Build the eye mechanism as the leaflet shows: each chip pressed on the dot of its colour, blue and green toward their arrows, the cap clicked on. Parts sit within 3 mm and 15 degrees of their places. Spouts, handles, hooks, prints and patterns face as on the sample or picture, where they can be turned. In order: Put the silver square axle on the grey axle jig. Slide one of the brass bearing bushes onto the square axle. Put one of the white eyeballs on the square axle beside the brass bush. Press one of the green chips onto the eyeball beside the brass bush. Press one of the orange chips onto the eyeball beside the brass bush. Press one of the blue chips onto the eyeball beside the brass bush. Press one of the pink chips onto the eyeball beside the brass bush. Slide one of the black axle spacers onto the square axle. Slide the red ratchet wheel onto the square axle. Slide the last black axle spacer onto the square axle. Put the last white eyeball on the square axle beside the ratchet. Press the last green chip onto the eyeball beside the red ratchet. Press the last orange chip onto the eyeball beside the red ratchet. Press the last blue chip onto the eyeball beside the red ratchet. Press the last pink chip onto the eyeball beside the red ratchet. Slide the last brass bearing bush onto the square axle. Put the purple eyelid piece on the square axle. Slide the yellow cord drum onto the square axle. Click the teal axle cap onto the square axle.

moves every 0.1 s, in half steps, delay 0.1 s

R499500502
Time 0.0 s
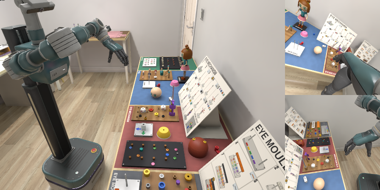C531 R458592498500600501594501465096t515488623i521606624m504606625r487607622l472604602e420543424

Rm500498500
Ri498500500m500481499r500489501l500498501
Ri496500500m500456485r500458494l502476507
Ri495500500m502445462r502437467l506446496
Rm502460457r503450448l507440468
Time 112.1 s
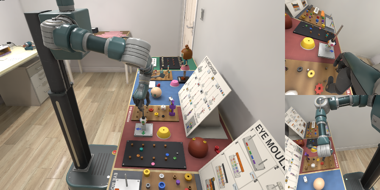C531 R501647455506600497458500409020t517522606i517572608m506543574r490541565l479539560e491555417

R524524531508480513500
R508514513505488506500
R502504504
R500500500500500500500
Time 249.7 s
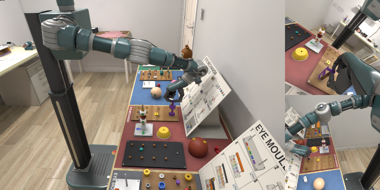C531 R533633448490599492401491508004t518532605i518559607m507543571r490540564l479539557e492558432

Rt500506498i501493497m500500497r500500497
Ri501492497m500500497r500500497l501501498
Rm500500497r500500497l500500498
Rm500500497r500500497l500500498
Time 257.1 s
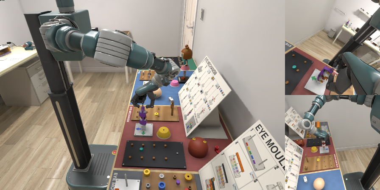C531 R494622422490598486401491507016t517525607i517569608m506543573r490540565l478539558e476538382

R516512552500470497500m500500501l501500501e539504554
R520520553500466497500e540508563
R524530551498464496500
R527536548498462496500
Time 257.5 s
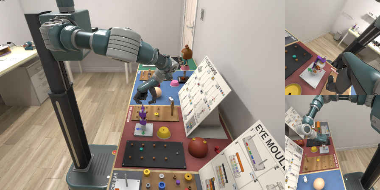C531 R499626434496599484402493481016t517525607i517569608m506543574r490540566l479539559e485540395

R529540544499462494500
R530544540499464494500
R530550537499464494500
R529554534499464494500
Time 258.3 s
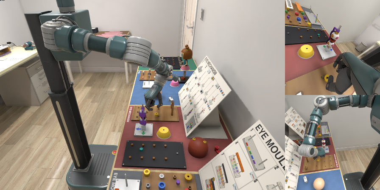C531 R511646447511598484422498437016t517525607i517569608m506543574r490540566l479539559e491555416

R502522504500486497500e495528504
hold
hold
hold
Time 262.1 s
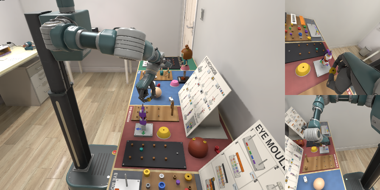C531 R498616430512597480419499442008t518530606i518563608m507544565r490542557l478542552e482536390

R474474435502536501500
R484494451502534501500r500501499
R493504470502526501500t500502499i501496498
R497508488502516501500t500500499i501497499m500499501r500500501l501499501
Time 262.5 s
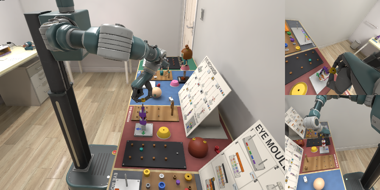C531 R494614419507598480408499462009t518530606i518563608m507545563r490543556l478542551e475535380

R498504499500508500500m500499503r500499502l501499502
Rr500499503l501499503
Rm500500503
hold
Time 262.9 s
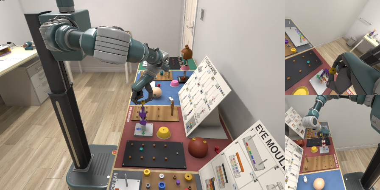C531 R494614418506598480406499465009t518530606i518563608m507544566r490542559l478541553e474535379

R497500500500502500500
R497502500500506500500
R499506502500506497500
R498508503
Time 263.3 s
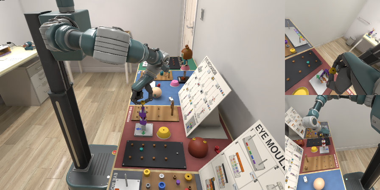C531 R494615418506598480405499468009t518530606i518563608m507544567r490542559l479541554e474536379

R498508503
R498508503
R499506502
hold
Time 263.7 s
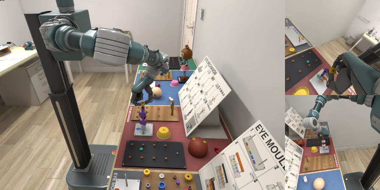C531 R494617418507598480405500468009t518530606i518563608m507544567r490542559l479541554e474537379

hold
hold
R498510503
R498520503
R497518500
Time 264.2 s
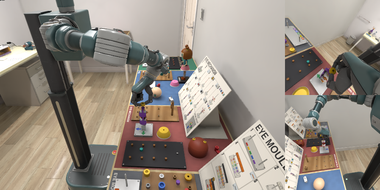C531 R494618418507598480405500468009t518530606i518563608m507544567r490542559l479541554e474538379

hold
hold
R498498503
hold
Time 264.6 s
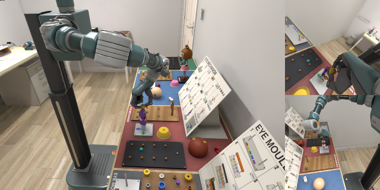C531 R494620418507598480405500468009t518530606i518563608m507544567r490542559l479541554e474539379

hold
Rt500501500i500498499
R498498503t500501500i500499500
Rt500499500i500501500
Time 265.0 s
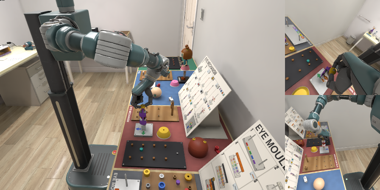C531 R494620418507598480405500468009t518530606i518563608m507544567r490542559l479541554e475538379

Rt500498500i500502500
R498500503t500497501i500502500
Rt500496501i500503500
Rt499497500i499504500m500500501r500499501l500500501
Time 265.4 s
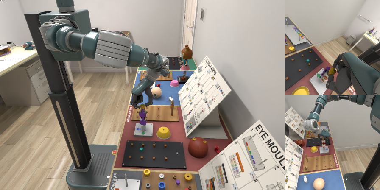C531 R494620419507598480405500468015t518526607i518566608m507544567r490542559l479541554e475539379

Rm500499504r500498503l500500502
R497498508m500499505r500499505l500500503
R493496520502502501500m500500505l500500502
R490490527502504504500r500500502l500500502
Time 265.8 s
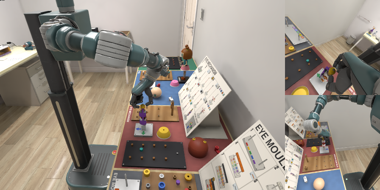C531 R494620420506598480405500469016t517525607i517569608m507543572r490540564l478541557e475539380

R493482520509508512500r500500502
R495472494516514519500
R491466458519518522500l500499501
R483470430520518520500
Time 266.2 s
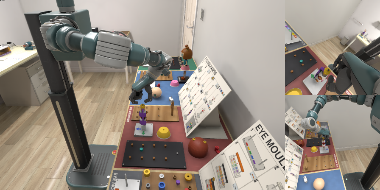C531 R492615419493599489403491477016t517525607i517569608m507544574r490540566l478540558e472538376

R475496414516516512500e438496439
R474526408511512506500l501500501e440502447
R482554414506508499500e453514462
R495572424502504494500l501499501
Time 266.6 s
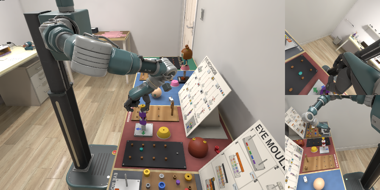C531 R487619401487599500402488485017t517525607i517569608m507544574r490540566l479540559e460539365

R504582435500502490500
R511590446500502490500
R512596457500502490500
R514592468498500489500e510538513
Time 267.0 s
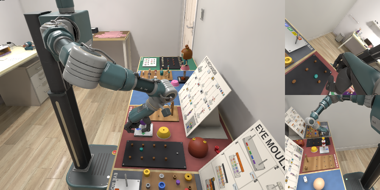C531 R490640388494600501401495487017t517525607i517569608m507544574r490540566l479539560e458547364

R509576482497498490500e512528514
R502554494499498492500e512520511
R500528500e502512504
hold
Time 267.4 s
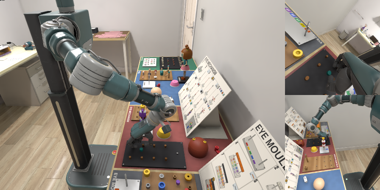C531 R491650386499600500401499486017t517525607i517569608m507544574r490540566l479539560e459552366

hold
hold
R498506503t500503500i500497500
R498514503t500503499i500497498l500500499
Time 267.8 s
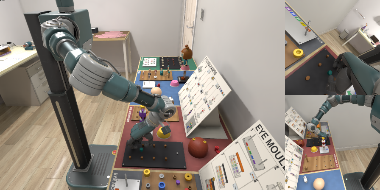C531 R491651386499600500401499486016t517525607i517568608m507544574r490540566l479539560e459552366

R498518503t500502500i500498500l500501500
R500516503i500498499
R499514502t500502499i500496499m500500498r500500498l500500499
R499508502t500499500i500499500m499500500r500499500l500499500
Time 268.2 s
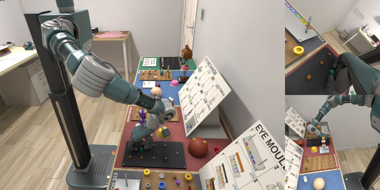C531 R491654386499600500401499486011t517528606i518565607m507544573r490540566l479539559e460554367

R499504502t501500500i500501501r500500501
Rr500500501l500500501
Rt500501500m500500501
hold
Rt500502500i500498500
Rt500505500i500495500
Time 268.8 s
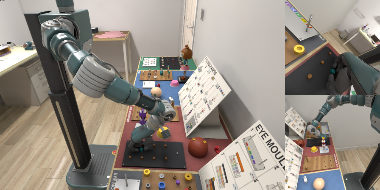C531 R491655386499600500401499486010t517529606i518565608m506544574r490540566l478539560e461554368

hold
Ri501495500
Rt500502500i501495500
Rt500498499i500499499
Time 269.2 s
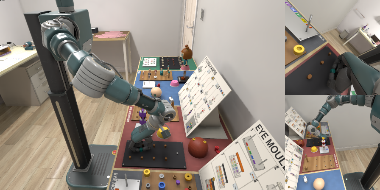C531 R491655386499600500401499486004t517532607i519559608m506544574r490540566l478539560e461554368

Rt500501498i500498498m500500498r500500498l501500498
Rt501504498i501497498m500500497r500500497
R498500503t500502499i500499499m500500497r500500497l501500497
R498500503t500501500i500499500m500500497r500500497
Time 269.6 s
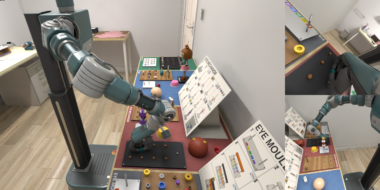C531 R491655386499600500401499486004t518533605i519559607m506544571r490540564l479539558e461555368

R498502503m500500497r500500497l500500497
Ri500498500m500500497r500501498l500501498
R499502502
Rt500502499m500500498r500501499l500501499
Ri500497500r500501498l500501498
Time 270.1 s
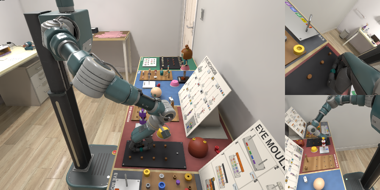C531 R491655386499600500401499486004t518533606i518559607m506544568r490541561l479540555e461555368

Rt500503499i500496499m500500498
Ri501496499m500500497r500501498l500501498
Rt501504498i501495498r500501498l500501498
Rm500501498r499501498
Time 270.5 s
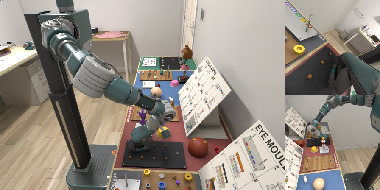C531 R491655386499600500401499486003t518533606i518559607m506544565r490542558l478541553e461555368

R499494502r499501498
R500476503t500504498m500501499
R499450504498502499500
R501420506
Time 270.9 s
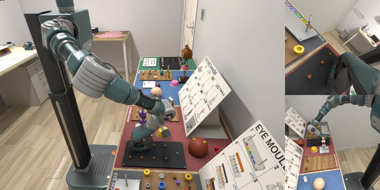C531 R492652386499600500401499486004t518534606i518559607m506545563r490543556l478542551e459552366

R502400507
R503390510499500502500e483452482
R502390514e484452485
R501394528e492454491
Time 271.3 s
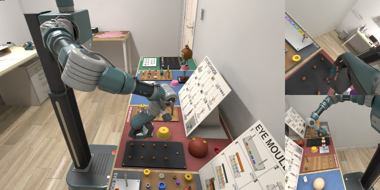C531 R492629388499600499401499487004t518534606i518559607m506545563r490543556l478542551e455542362

R502404544
R502422567500500500500
R504444588
R505474604
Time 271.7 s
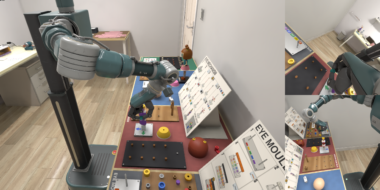C531 R493613397500600499401500487004t518534606i518559607m506545563r490543556l478542551e457537363

R505498604e553502540
R504516585e545506536
R502520561501500498500e531510528
R499516532e515510514
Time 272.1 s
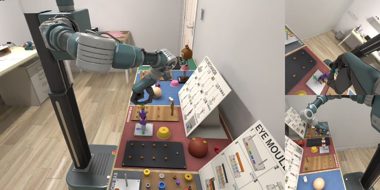C531 R494614418500600499401499486004t518534606i518559607m506545563r490543556l478542551e467538371

Re503504502
hold
hold
Rt500506498i501492497
